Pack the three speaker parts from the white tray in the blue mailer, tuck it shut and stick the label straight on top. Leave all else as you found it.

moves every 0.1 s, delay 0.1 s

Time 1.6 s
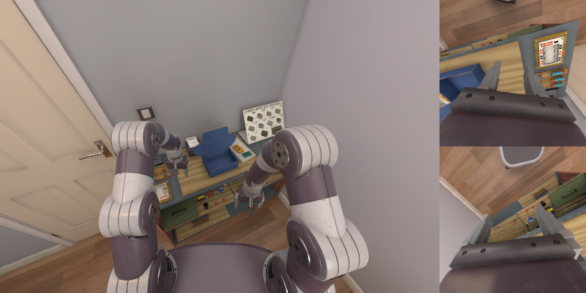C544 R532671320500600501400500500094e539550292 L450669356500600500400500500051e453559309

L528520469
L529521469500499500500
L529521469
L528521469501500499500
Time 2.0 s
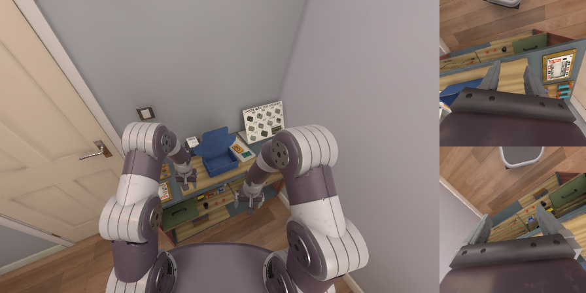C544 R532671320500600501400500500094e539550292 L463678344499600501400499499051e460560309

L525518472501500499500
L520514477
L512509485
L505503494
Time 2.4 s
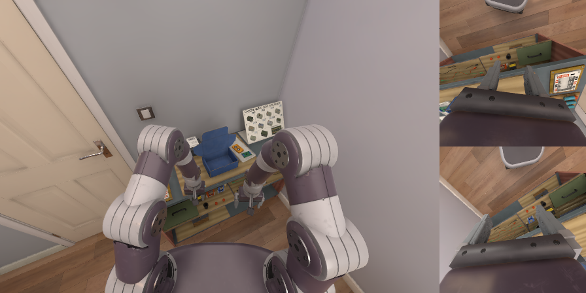C544 R532671321500600501400500500094e539550292 L471685334500600502400500499051e466562308

hold
hold
hold
hold
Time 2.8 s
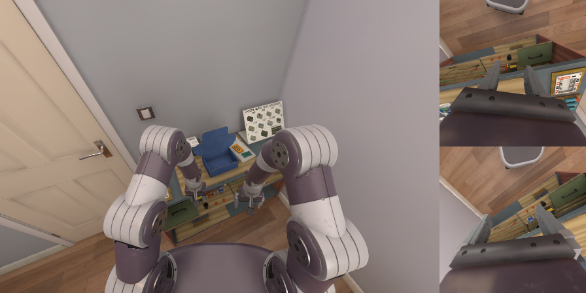C544 R532671321500600501400500500094e539550292 L472685334500600502400500499051e467563308

hold
L500499498
hold
L500499499
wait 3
B504496504
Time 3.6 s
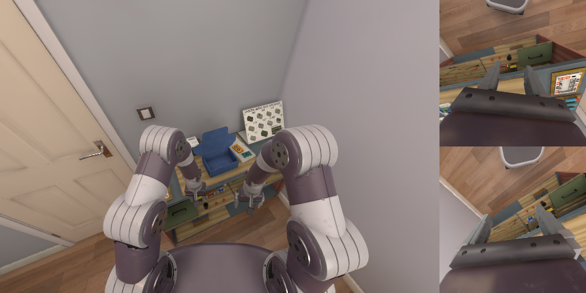C544 R532671321500600501400500500094e539550292 L472685334500600502400500499051e467562308

B512490510
B520484516
B527478521
B533472527
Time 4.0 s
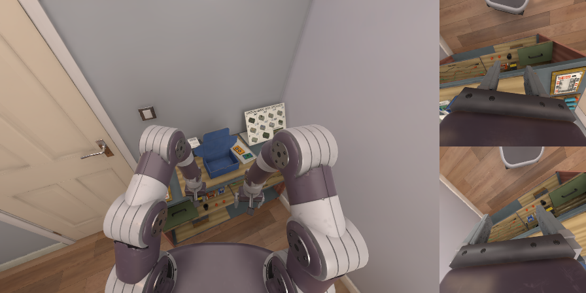C544 R533671321500600501400500499094e541550296 L472685335500600502400500499051e469562311

B539468532
R501500500 B545465536
B549462539
B551459541
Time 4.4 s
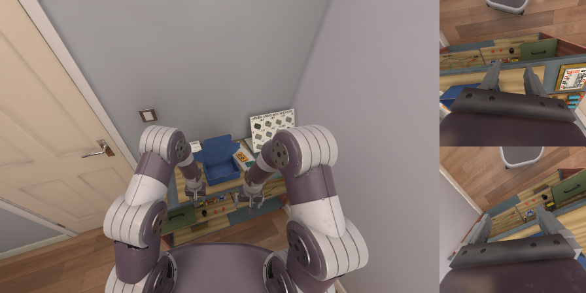C544 R532671321500600501400500500094e541550297 L472685334500600502400500499051e468562312

B552458542
B553458542
B552459542
B550461540
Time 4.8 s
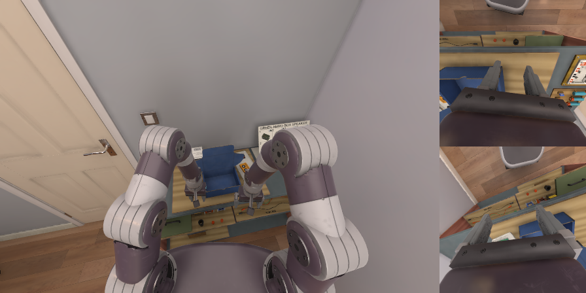C544 R532671321500600501400500500094e540550296 L472685334500600502400500499051e467562311

B546463537
B542467534
B536471530
B530475524
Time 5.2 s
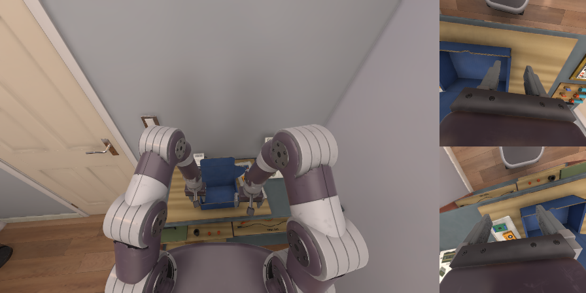C544 R532671320500600500400500500094e539550294 L472685334500600502400500499051e467562309

B523481519
B515487513
B507494506
hold
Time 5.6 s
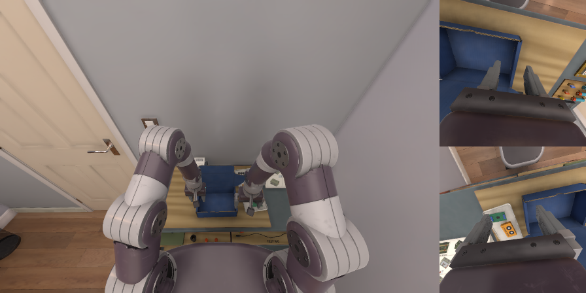C544 R532671320500600500400500500094e538550291 L471685333500600501400500499051e466562307

hold
hold
hold
hold
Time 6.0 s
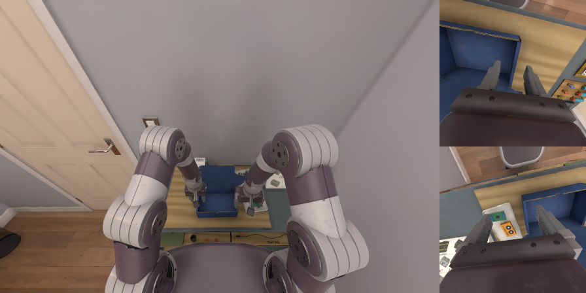C544 R533671321500600501400500500094e540550293 L472685334500600502400500499051e467562309

hold
hold
hold
hold
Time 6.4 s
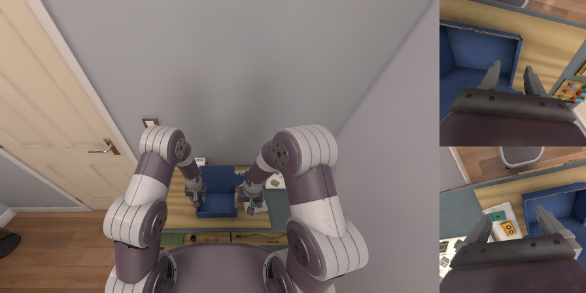C544 R532671320500600501400500500094e539550292 L472685334500600502400500499051e467562308

L500501499500500500497
L499510499
L498519499500500500497
L497524500
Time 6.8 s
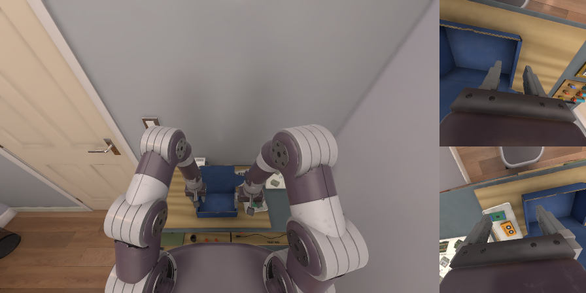C544 R532671321500600501400500500094e539550292 L472688334500600501400500499045e467566311

L497525500500500500497
L497524499
L498521499501500500497
L499512499
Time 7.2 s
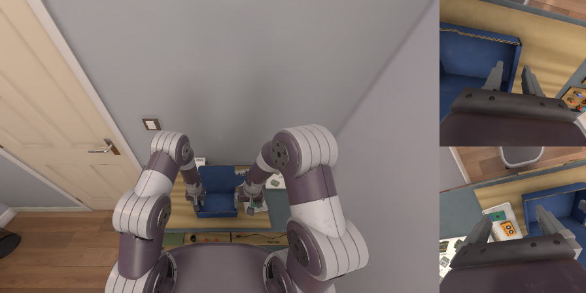C544 R532671320500600501400500500094e539550292 L470699334500600501400500499039e467575317

hold
hold
hold
L500499499500500500497
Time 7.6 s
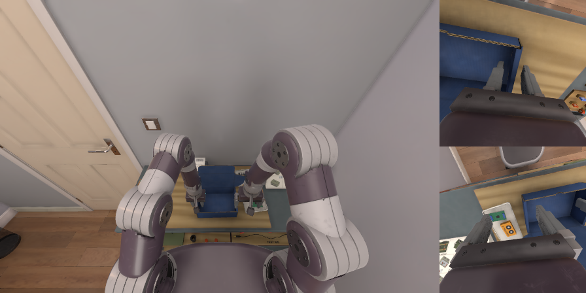C544 R532671320500600501400500500094e539550292 L470701334500600502400500499039e467576317

hold
L500499499500500500497
hold
L500499499500500500497
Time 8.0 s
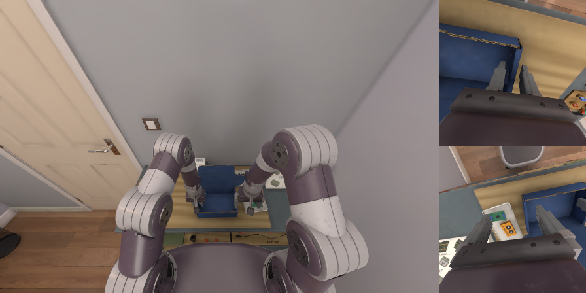C544 R532671320500600501400500500094e539550292 L470701334500600502400500499033e467576317

hold
L500499499500499500497
hold
L500499499500500500497
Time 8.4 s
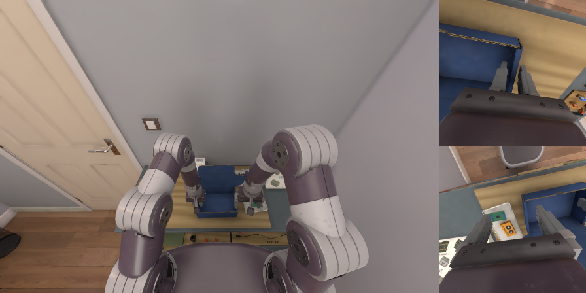C544 R532671320500600501400500500094e539550292 L470701334500600501400500498027e467576317

hold
L500500499501500500497
hold
L500499499500500500497
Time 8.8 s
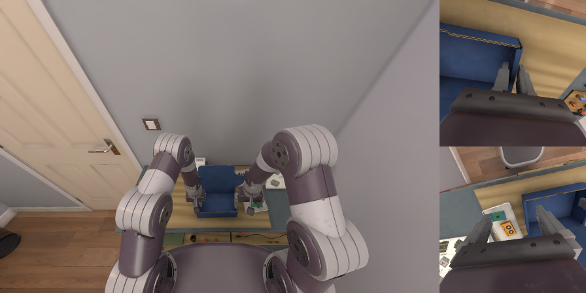C544 R532671320500600501400500500094e539550292 L470701334500600502400500498021e468576317

hold
L500499499500500500497
hold
L500499499500500500497
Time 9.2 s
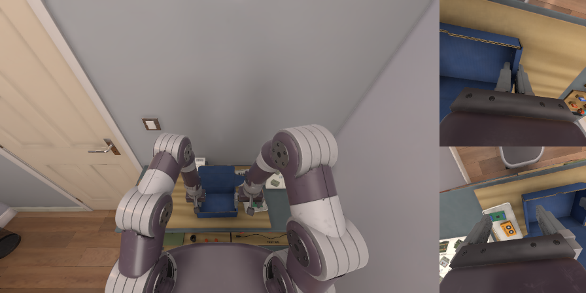C544 R532671320500600501400500500094e539550292 L470701334500600502400500498015e468576317

hold
L500500500500500500497
hold
hold
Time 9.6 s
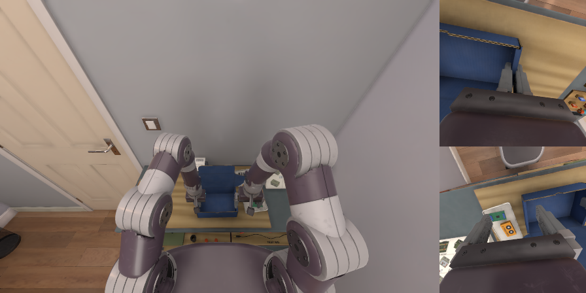C544 R532671321500600501400500500094e539550292 L470701334500600501400500498010e467576317

hold
L500500499500500500497
hold
hold
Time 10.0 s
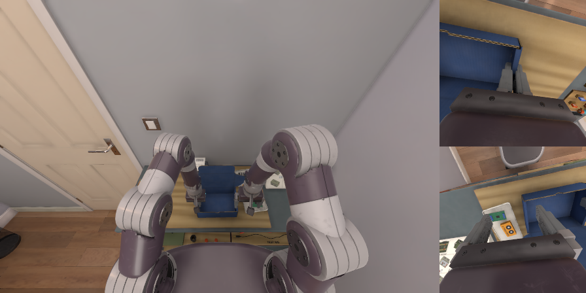C544 R532671321500600501400500500094e539550292 L470701334500600501400500498010e467576317

L493500493
L486500486500501500500
L481500480
Re500500501 L479500479e484499490
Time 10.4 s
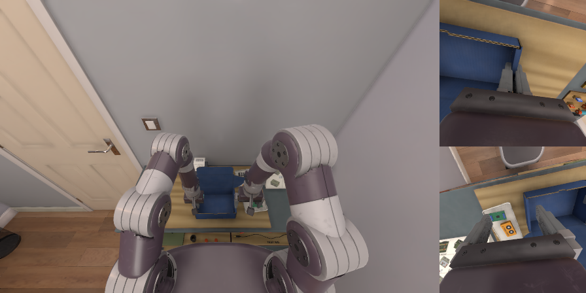C544 R532671320500600501400500500094e539550292 L466701330500600501400500499009e464575317

Re500500502 L481500480500501500500e484500485
L485500484
L491500491
hold
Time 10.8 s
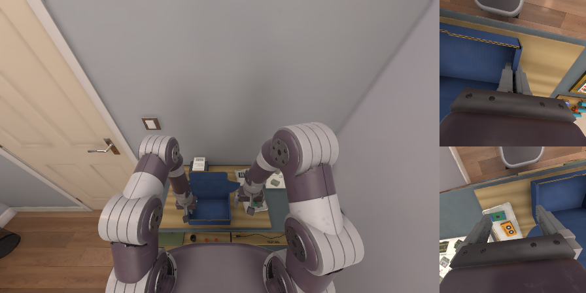C544 R532670321500600501400500500094e539549293 L459700323500600501400500500009e459574313

hold
hold
R509507507499499500488 L500500500500500500527e500501494
R518514516499497500500 Le500501494
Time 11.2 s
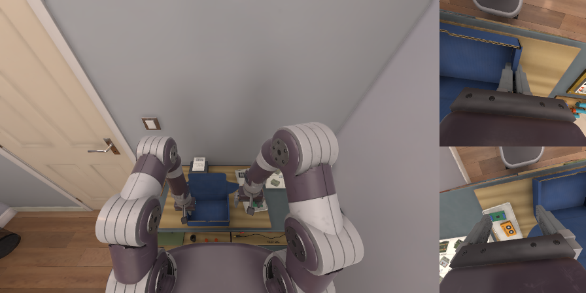C544 R533670321500600500400500499094e540550295 L459700323500600501400500500012e459574312

R523519524499496500500
R525522531499495500500 L501497500
R523521537500495500500 L500486500
R517518542502495500500 L500474499
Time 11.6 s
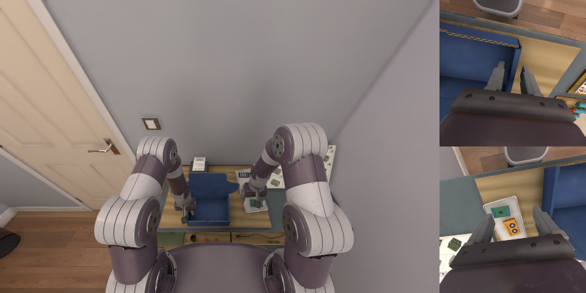C544 R543679333499600498400499493082e546560307 L459699323500600501400500500036e459571311

R510514545505494500500 L497465499499500500500
R505513547506494500500 L492461499498501500500
R501519544506495500500 L478467500
R498527538506495500500e500517514 L465477502499500500500e476487479
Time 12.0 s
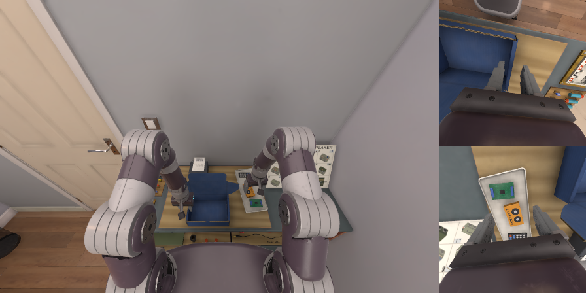C544 R546686353499600503401499485082e548571317 L456684323500600500400500501036e454559302

R497529526505495500500 L458483503498500500500
R497526513503496500500 L458485502
R499515505 L464488501
L473491500
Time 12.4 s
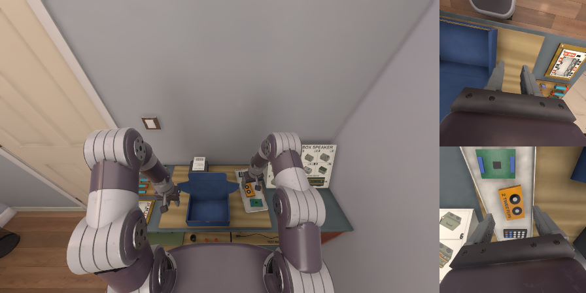C544 R546697362498600507402500479082e548580323 L439676324501600499400501501036e444555296

R500499499 L485494500
hold
hold
hold
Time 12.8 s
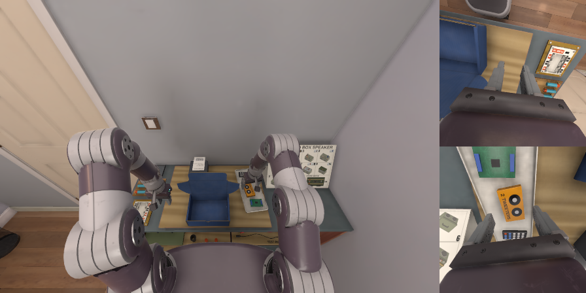C544 R546698362498600508402500478082e547580323 L434674324500600498400500501036e442554295

hold
hold
R500498498
hold
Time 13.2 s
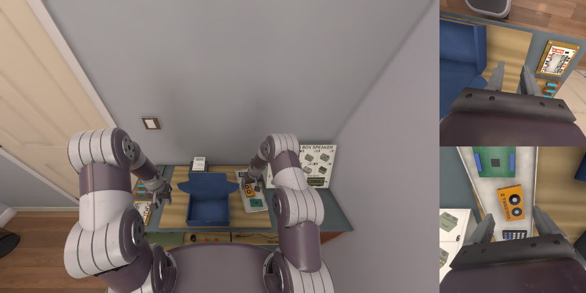C544 R546697362498600508402500478082e547580323 L434674324500600498400500501036e442554295

hold
hold
R501509498500500500497
R501518498
R501520498500500500497
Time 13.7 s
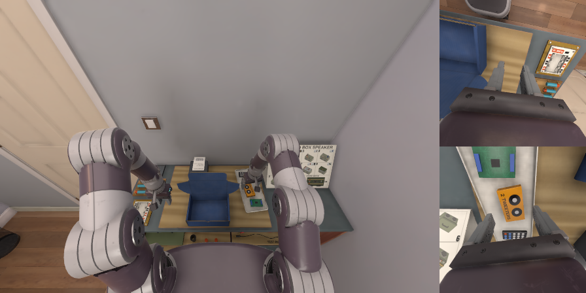C544 R546700362498600508402500478079e548583325 L434674324500600498400500501036e443555295

R500518498
R500516498501500500497
R500514499
R500508499500500500497
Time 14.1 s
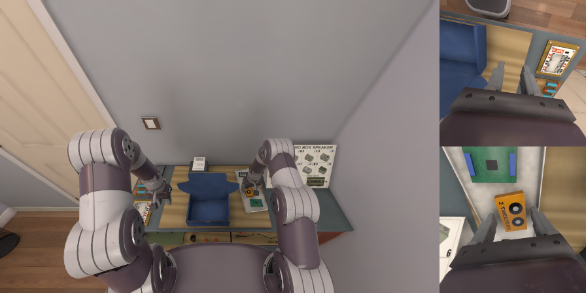C544 R546708362498600508402500478073e547589327 L434674324500600498400500501036e442554295

hold
hold
R501500500501500500497
hold
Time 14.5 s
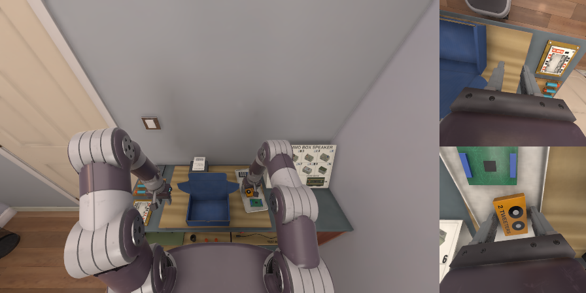C544 R546710362498600508402500478067e547590327 L434674324500600498400500501036e442555295

R500500499500500500497
hold
R500500499500500500497
hold
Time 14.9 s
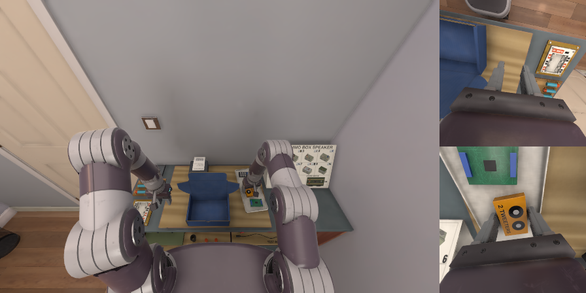C544 R546710362498600508402500478061e547590327 L434674324500600498400500501036e442555295

R500500499500500500497
hold
R500500499500500500497
hold
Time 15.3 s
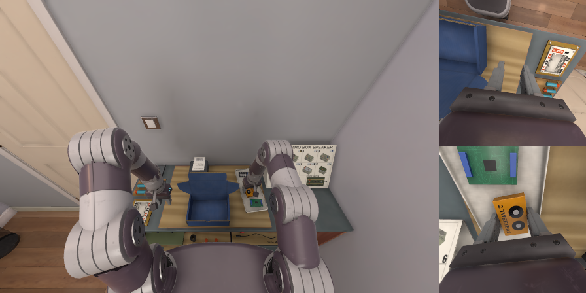C544 R546710362498600508402500478054e547590327 L434674324500600498400500501036e442555295

R500500499500500500497
hold
R500500499501500500497
hold
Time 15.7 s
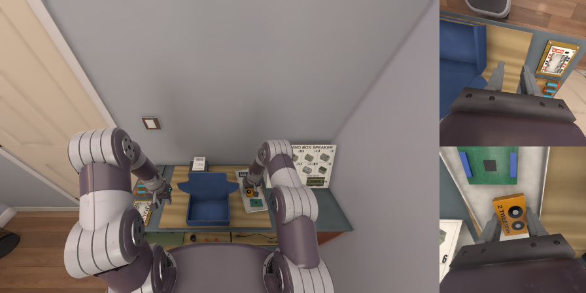C544 R546710362498600508402500478052e547590327 L434674324500600498400500501036e442555295

hold
R500500499500500500497
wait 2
R501485499
R502469499
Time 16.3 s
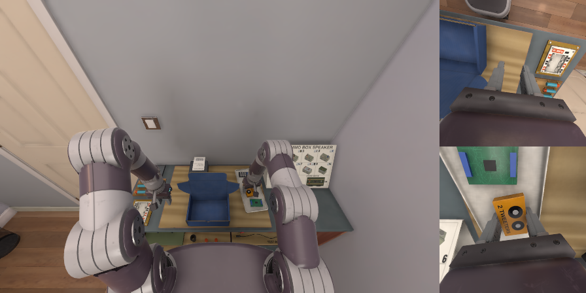C544 R546709362498600508402500478052e547588326 L434674324500600498400500501036e442555295

R506457498500501500500 L500499498
R510453494499502500500
R511457481497503500500
R509465466496503500500
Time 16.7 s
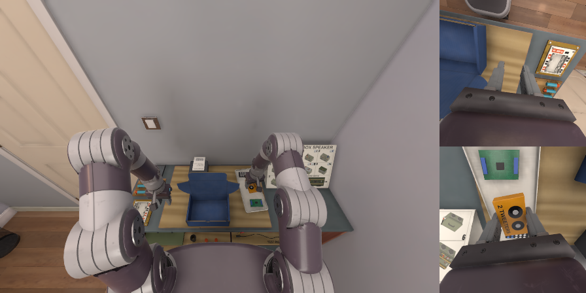C544 R549691360498600508402500480052e550572318 L434674324500600498400500501036e442554295

R504475454494503499500
R496484448493503499500
R481490451494504499500
R467493460496504499500
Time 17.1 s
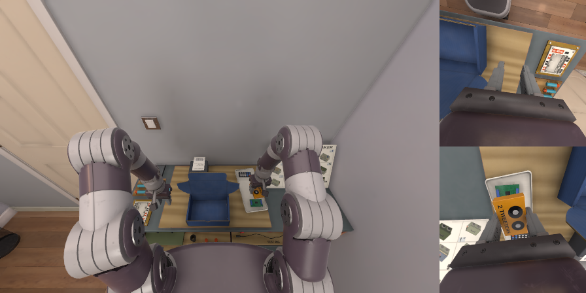C544 R548682340500600500401500485052e547561309 L434674324500600498400500501036e442555295

R456496474498503500500
R449498486500503500500
R446499491501503500500
R445499493501503501500
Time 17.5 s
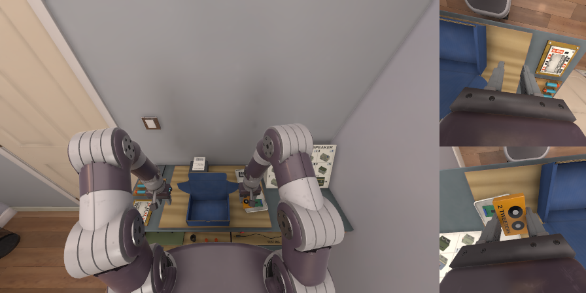C544 R529680331501600499400501490052e533559305 L434674324500600498400500501036e443555295

R445500494501503501500
R445500494501503501500
R445499494501503501500
R445499494502503501500
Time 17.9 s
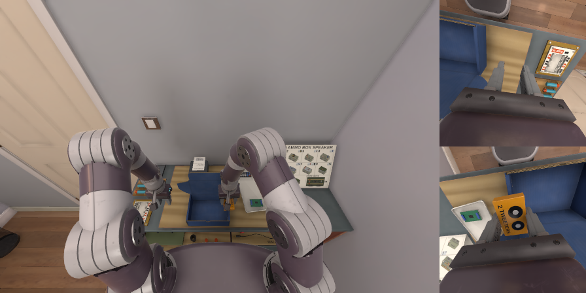C544 R505681328501600501400501495052e519561301 L434674324500600498400500501036e443555295

R445500494502503501500
R447505494502503501500
R460521498502502501500
R476537502503501501500
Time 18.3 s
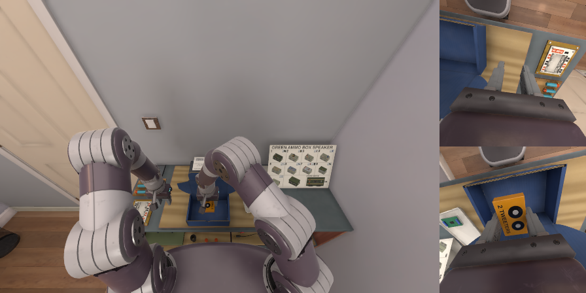C544 R482683326501600504400501500052e506568298 L434674324500600498400500501036e443555296

R489545505503500502500
R497545505503500502500
R500535503503500501500
R501523501
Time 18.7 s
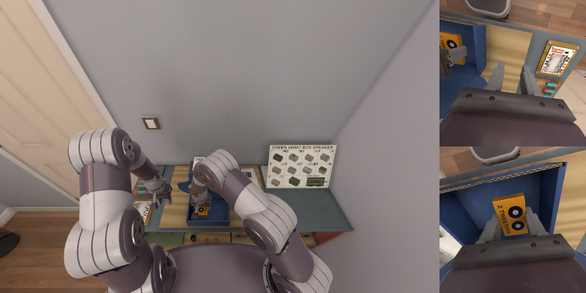C544 R478702328501600507400501501052e499583303 L434675324500600498400500501036e443555295

R500517500
R501514499
R501508499
hold
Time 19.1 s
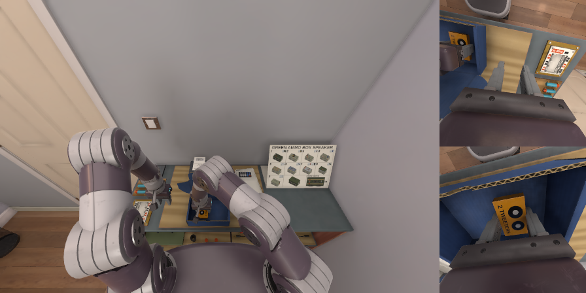C544 R478709329500600508400500500052e498588304 L434674324500600498400500501036e443555295

hold
hold
R501499499500500500512
hold
hold
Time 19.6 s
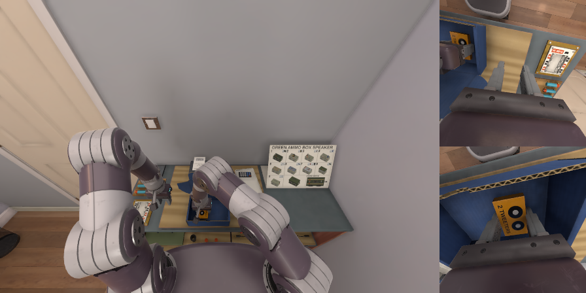C544 R478709329500600508400500500064e498589304 L434674324500600498400500501036e443555295

hold
R501491497
R500477493498500500500
R500462490497500500500
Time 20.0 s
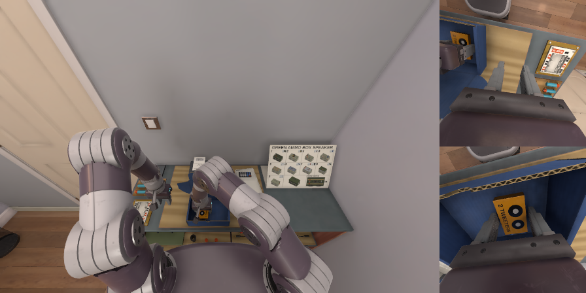C544 R478706328500600508400500500064e499584303 L434675324500600498400500501036e443555295

R501453488496500500500
R509453489495498500510
R523460493495494500500
R538473498496489500500
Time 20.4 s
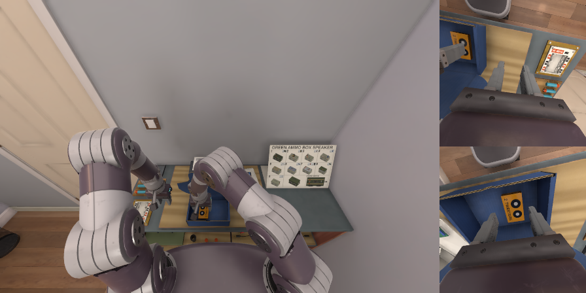C544 R480688324500600502400500498074e506568298 L434675324500600498400500501036e443555296

R549487502497485500500
R553495504498484500500
R555497505499484500500
R555498505500483500500
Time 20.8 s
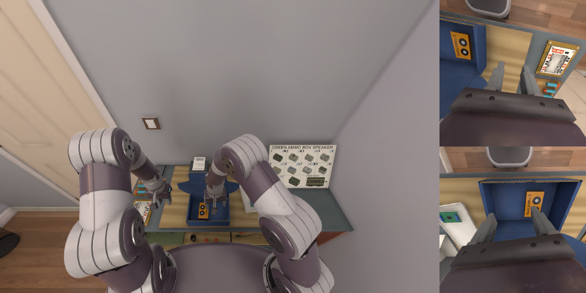C544 R500682326499600499403499476074e520562301 L434675324500600498400500501036e443555295

R555498505500483500500
R555498504499483499500e533494511
R555498505499483499500
R555498506500483499500
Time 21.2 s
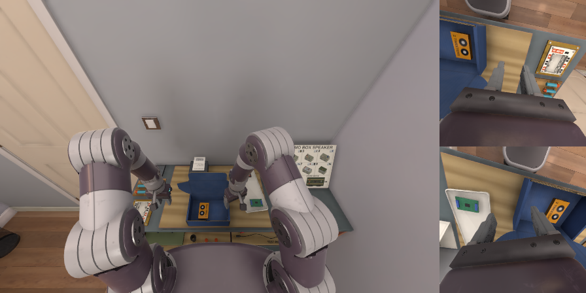C544 R524683329499600498412498452074e535561306 L434675324500600498400500501036e442555296

R555498505500484500500
R553498507500483500500
R550499513500482500500
R541501523500482500500
